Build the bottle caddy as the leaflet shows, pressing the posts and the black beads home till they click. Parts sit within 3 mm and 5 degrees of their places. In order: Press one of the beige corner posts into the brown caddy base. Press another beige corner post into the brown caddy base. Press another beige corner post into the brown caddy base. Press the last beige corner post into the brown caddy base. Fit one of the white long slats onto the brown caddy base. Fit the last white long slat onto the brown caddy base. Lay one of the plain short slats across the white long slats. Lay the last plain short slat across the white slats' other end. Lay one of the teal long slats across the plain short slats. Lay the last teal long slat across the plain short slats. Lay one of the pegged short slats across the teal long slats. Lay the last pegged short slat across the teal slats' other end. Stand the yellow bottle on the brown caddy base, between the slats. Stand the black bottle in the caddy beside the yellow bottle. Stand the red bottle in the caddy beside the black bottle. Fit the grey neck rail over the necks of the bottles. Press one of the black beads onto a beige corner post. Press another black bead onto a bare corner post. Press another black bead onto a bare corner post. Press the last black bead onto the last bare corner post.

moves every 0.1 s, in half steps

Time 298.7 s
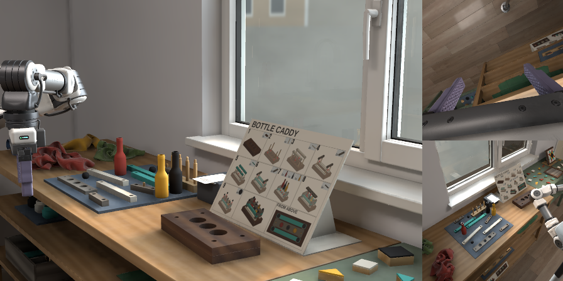C511 R405588569500600499466501594110e408546658

hold
B504499502
B514498509
B528496518
B541494526
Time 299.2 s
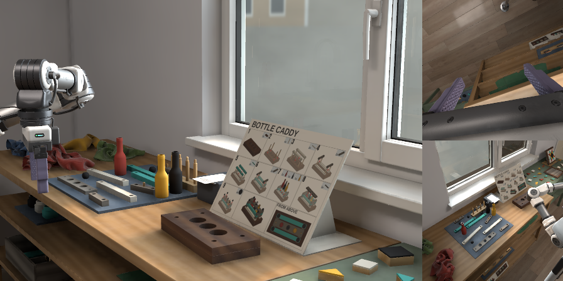C511 R414588575501600499462501593110e412546662

B552493532
B558492536
B561492538
B560492538
B556493535
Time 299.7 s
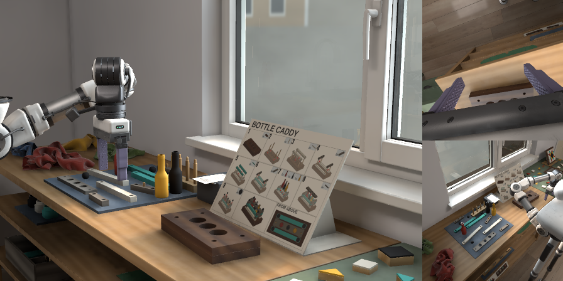C511 R449588603500600499450501587110e434546688

B548493530
B538495524
B525496516
B510498507
hold
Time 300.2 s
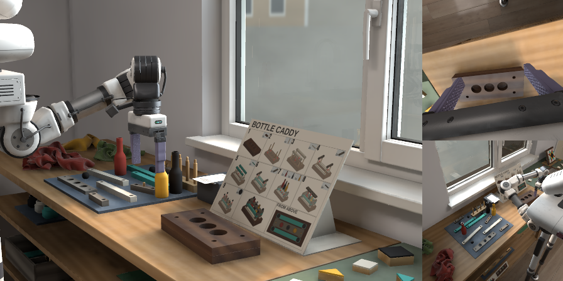C511 R464588618500600499445501583110e446546705

hold
hold
hold
hold
hold
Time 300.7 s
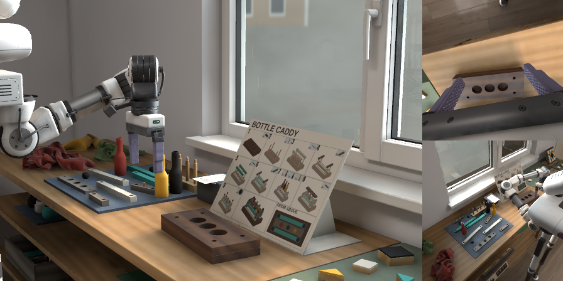C511 R463588617500600499445501583110e445546704

hold
R503502516500498500460
R508502535500496500460
R514504565500492500460
R519506588500490500500
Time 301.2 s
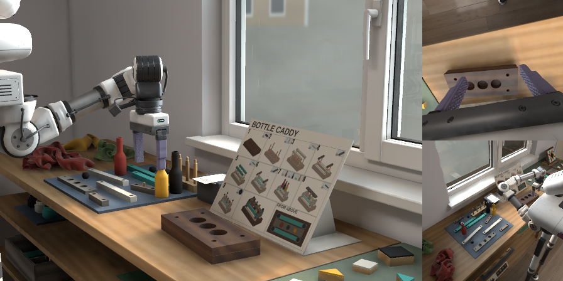C511 R465589627501600499441501581088e442547711

R522506600500488500460
R522506604500488500460
R523506606500488502460
R523508608500488502472
R523508608502486500500e432490556
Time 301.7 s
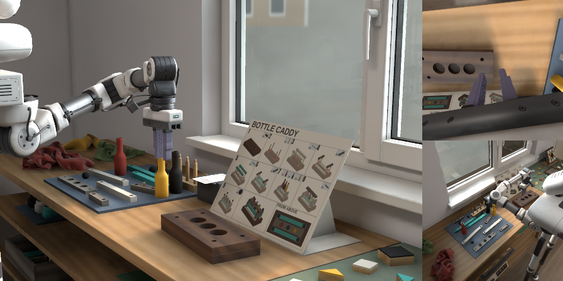C511 R471591655500600499433501574024e429553730

R523506606502486500500e429482550
R523504606502488500500e440500544
R525506605500488500500e449512538
R525508605500486500500e452514533
R523508606500486500500e455510528
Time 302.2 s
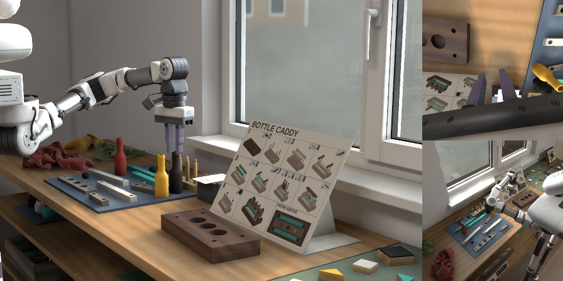C511 R477592684500600499424501565024e412553741

R523508606502488500500e451486521
R523506606502488500500e454482516
R523506606500488500500e466496513
R525506605500488500500
R525508605502486500500
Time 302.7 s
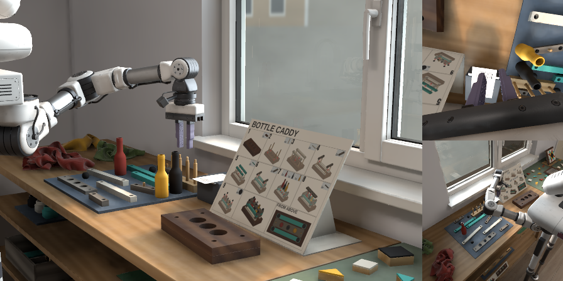C511 R484594712500600499417500556024e402552746

R523508606502486500500
R523508606502488500500
R524508603502488500500
R522516591500488500500
R516526576500490500500
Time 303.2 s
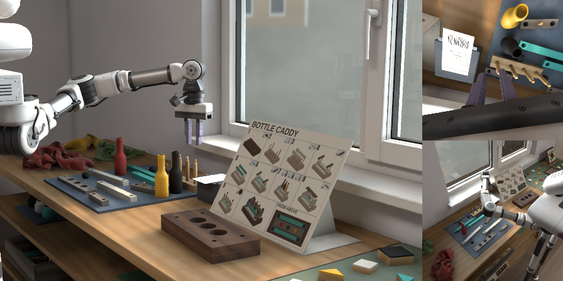C511 R489597739500600499411500546024e401555747

R512534546
R506534519
R502520502
R500506500
hold
hold
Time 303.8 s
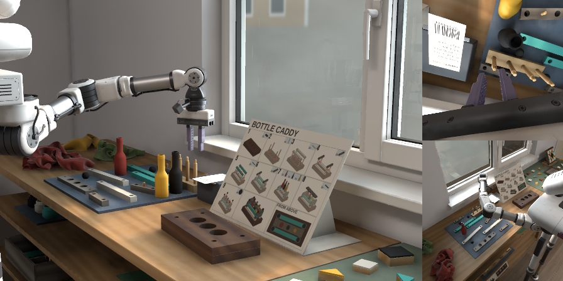C511 R490603743500600500411500545024e401559748

R500510500
R498520502
R499534504
R499542504
R498538502
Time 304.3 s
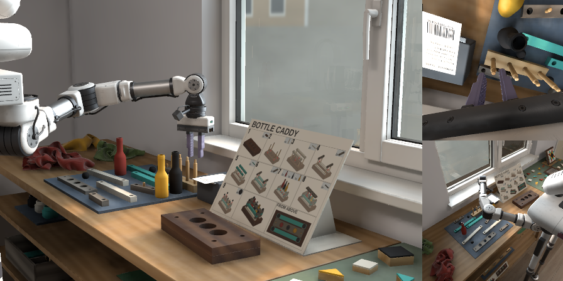C511 R490609744500600500411500545024e401562749

R498526502
R500514500
R500504500
hold
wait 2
R500500500500500500476
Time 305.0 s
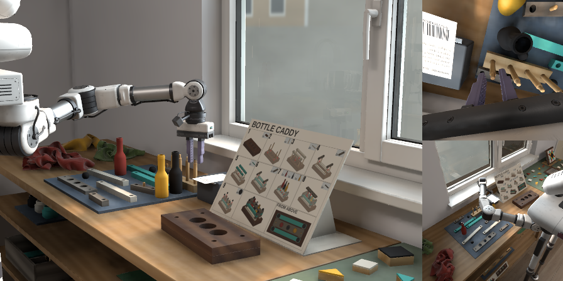C511 R490613744500600500411500545024e400564749

hold
hold
hold
hold
hold
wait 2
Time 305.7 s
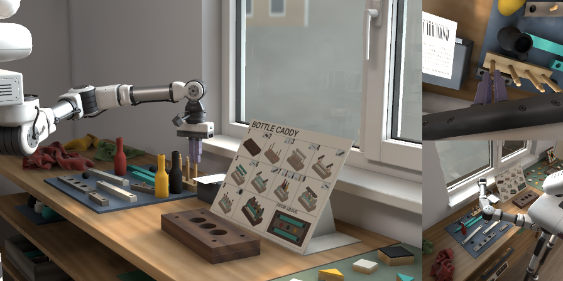C511 R490613744500600500411500545007e400564749

R500484500
R500464500
R502434498
R503412493
R505402474500498500500
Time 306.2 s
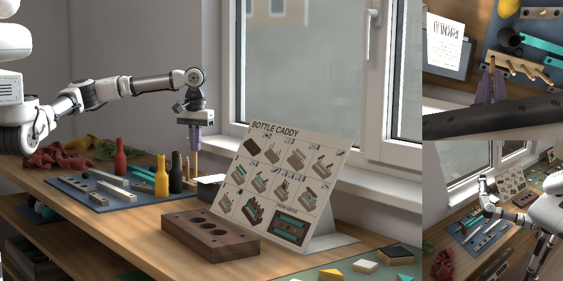C511 R490600743500600500411500545007e401557748

R510410453
R515432429500498500500
R521454409500498500500
R522472401500496500500
R523482397500496500500
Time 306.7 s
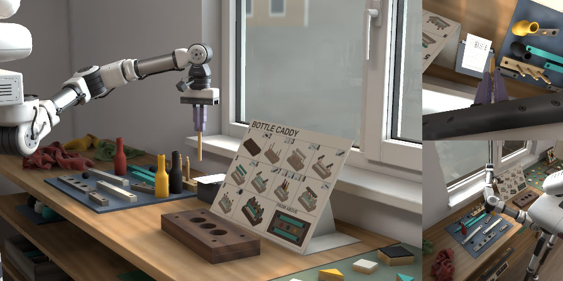C511 R494584727500600500410500543007e409548742

R524488395500496500500
R524492393
R524494393500496500500
R524496395498496500500
R524498395
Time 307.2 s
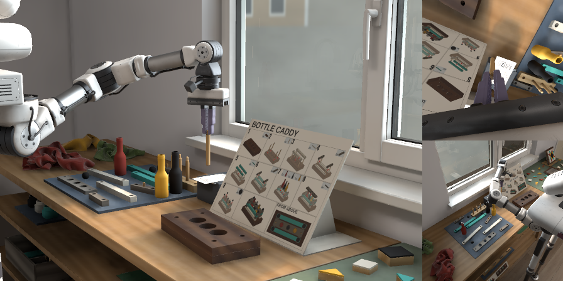C511 R501581695500600500408500540007e422544732

R522500395500496500500
R522500393
R524500395500496500500
R524500395
R524500395498498498500
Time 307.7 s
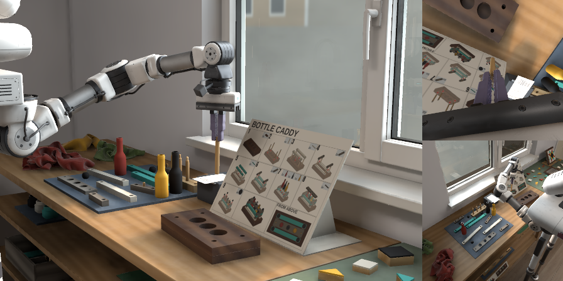C511 R507581667499600500407499537007e436543717

R524502395498496498500
R524504393500496498500
R524508393500496500500
R522510395
R523514397500498498500
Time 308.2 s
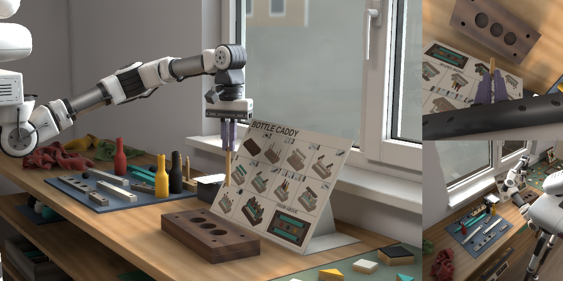C511 R514583639499600499406499534007e448543697

R523518397500496498500
R523522397
R523530399500496500500
R519550416
R515566437500498498500
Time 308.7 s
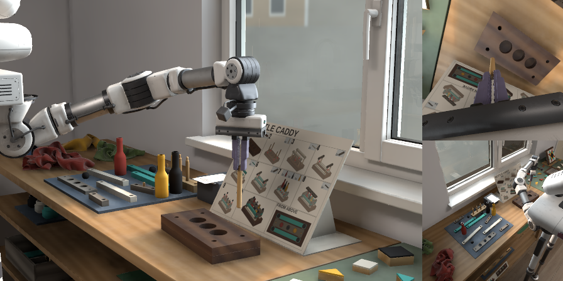C511 R520591612499600500405499531007e456548674

R509562467
R503544487
R500522498
hold
hold
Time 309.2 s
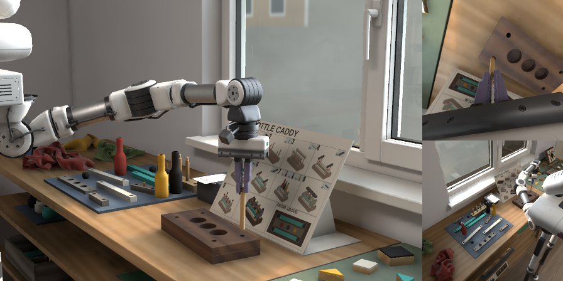C511 R521601608500600499405500530007e457553671

hold
R499510504
R498522509
R499524506
R500520502
R500520500
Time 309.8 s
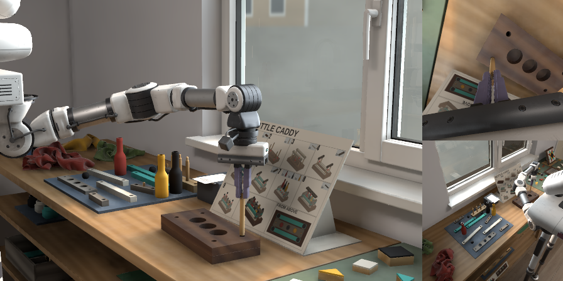C511 R521605609500600499405500530007e458555673

R500522500
R500516500
hold
hold
hold
R500506500
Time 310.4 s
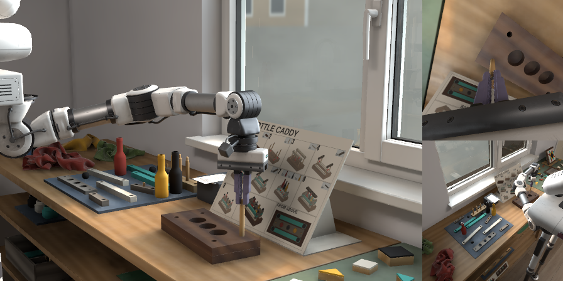C511 R521608609500600499405500530007e458557674

R500512500
R500514502
R500514500
R500520500
R500524500
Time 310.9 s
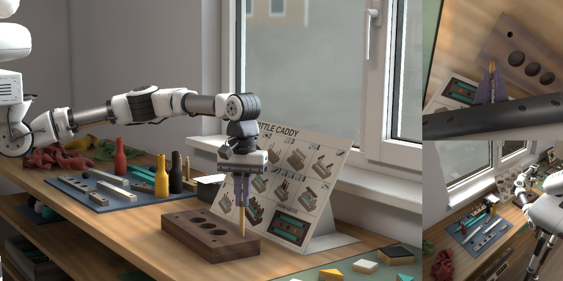C511 R521610609500600499405501530007e458557674

R502524502
hold
hold
R500524500
R500522500
R500512502
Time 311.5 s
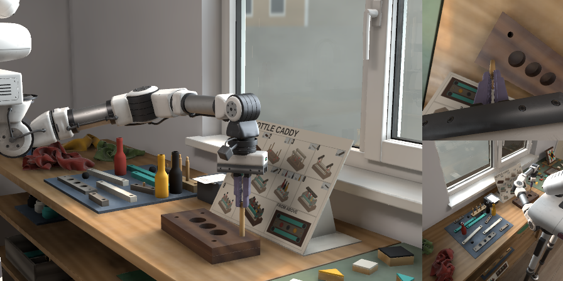C511 R521610609500600499405501530007e458558674

R500502502
R500498500
R500494500
R500492500
hold
hold
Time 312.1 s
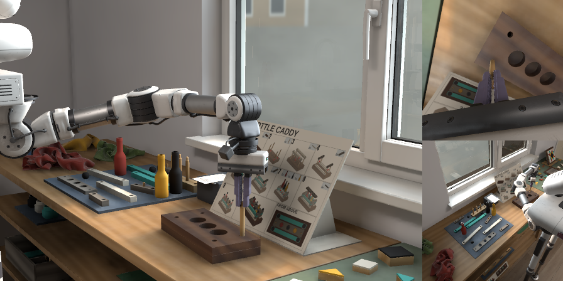C511 R521610609500600499405500530007e458557674

hold
R500496500500500500517
R500500500
hold
hold
hold
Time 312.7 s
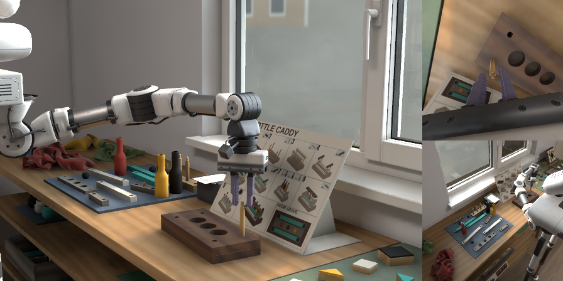C511 R521609609500600499405500530024e458557674

hold
hold
hold
R500484500
R499464504
R493444526
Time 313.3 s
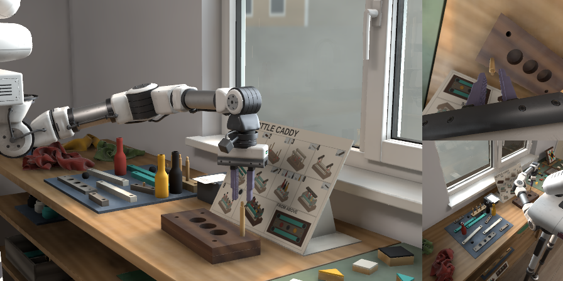C511 R520605610500600499405500530024e458556674

R487438552
R480458580
R474484600
R473500610
R471502611
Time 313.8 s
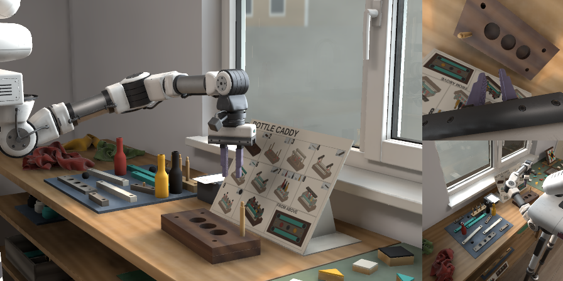C511 R515597631500600499405501530024e451550695

R471502611
R473502610
R473502610
R472502608
R472500608
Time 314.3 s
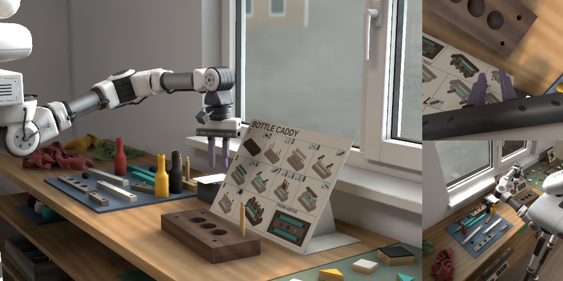C511 R507598663500600499405501530024e438550718

R473500610e441498566
R473502610e439496560
R472502608
R472502608
R473502610
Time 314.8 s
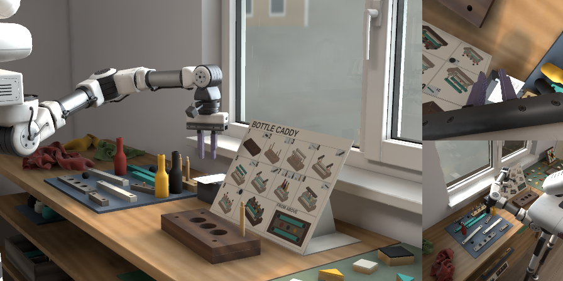C511 R500598689500600499405500530024e422550734

R473500610
R472500608
R472502608
R473502610
R473502610
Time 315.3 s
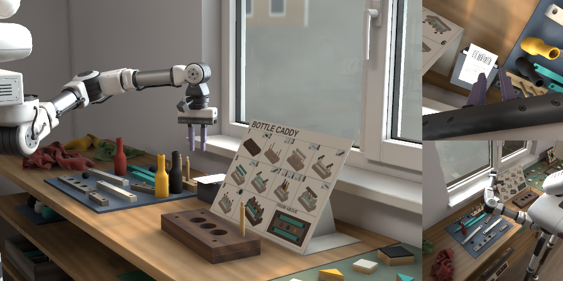C511 R491598722500600499405500530024e406552744

R472500608
R472500608
R474502608
R476512599
R479522582502500500500
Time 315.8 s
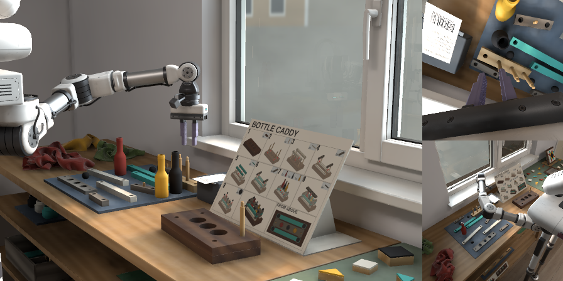C511 R485599747500600499405500530024e396555749

R487532552
R496532521
R499522504
hold
R500500500
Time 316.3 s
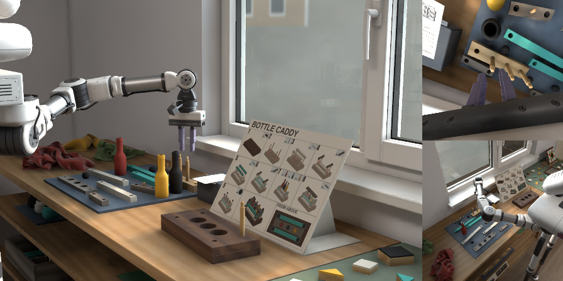C511 R483605754500600500405500530024e393558751

hold
R502502500
R500516500
R500530500
R500536500
R500532500
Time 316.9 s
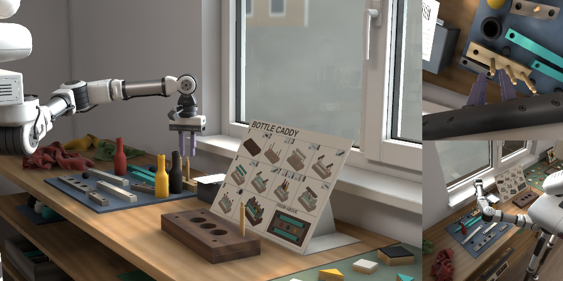C511 R483610754500600500405500530024e393560751

R500520500
hold
hold
hold
R500500500500500500476
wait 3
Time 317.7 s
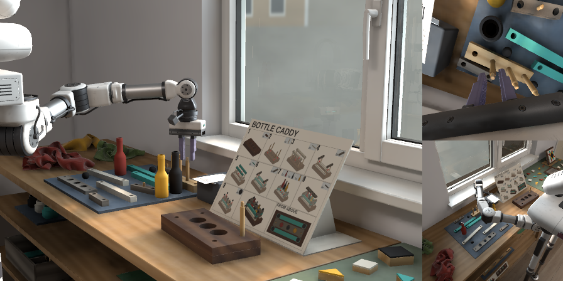C511 R483613754500600500405500530023e393562751

hold
hold
hold
hold
R500484500
R500462500
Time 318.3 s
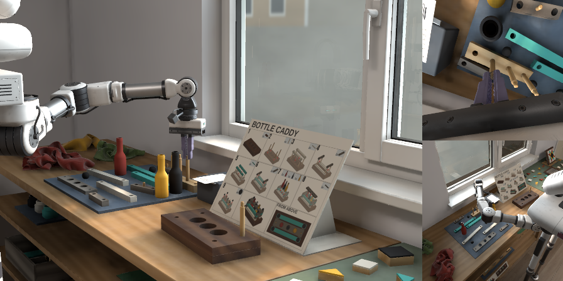C511 R483611754500600500405500530006e393561751

R500432498
R501410494
R504400479
R506404460
R507418437
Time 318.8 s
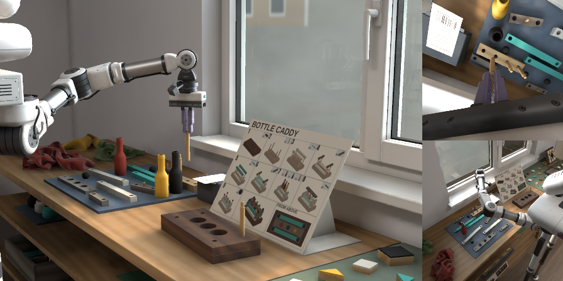C511 R484587748500600500405500530006e395550748

R511434418
R512450405
R513462399
R512472395
R514478395
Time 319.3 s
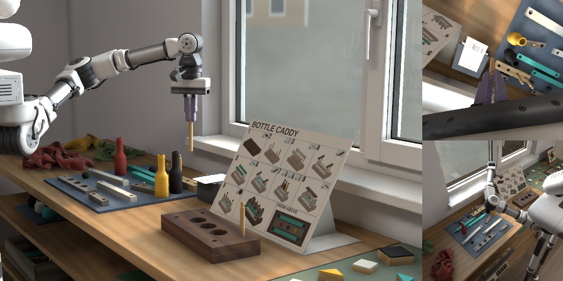C511 R487576722500600500405500530006e402542742

R514484395
R514488393
R513494391
R515498390
R516500392
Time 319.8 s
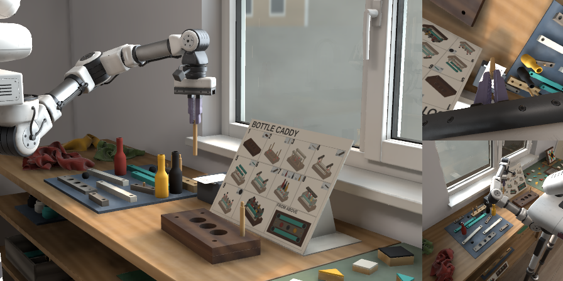C511 R491574693500600500405500530006e413537735

R514500393
R513500391e552498458
R513500391e560510456
R516500392e559508450
R516500392
